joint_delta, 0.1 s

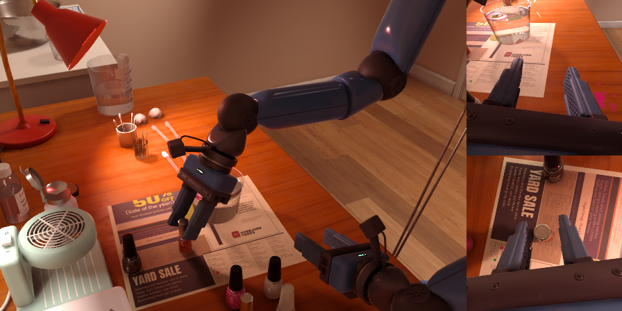R joints -2 14 81 10 -60 164, 647 -168 809, 56 16 -81, 27 -96 0, 38. L joints -6 4 69 80 -77 63, 451 -38 809, 6 -97 -23, -98 -1 -22, 54. Torso joints 682. Camera 827 424 1362, -36 -76 -55, -91 42 0

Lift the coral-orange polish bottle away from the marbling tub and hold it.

R499502495500504500500
